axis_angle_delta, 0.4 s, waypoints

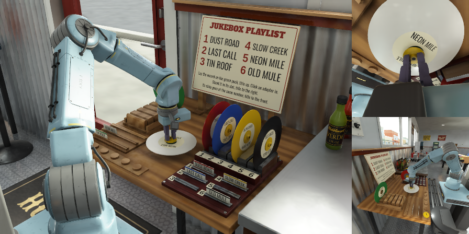R 528 169 53, -1 -1 -100, 93 -37 -1, 13. Base. Camera -249 -561 647, 67 60 -44, 65 -76 -3

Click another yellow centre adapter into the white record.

position: 0.1 0.0 -1.8; rotation: 0.17 -0.87 -0.46 0.1; gripper: 0.7
base: 0.0 0.0 0.0
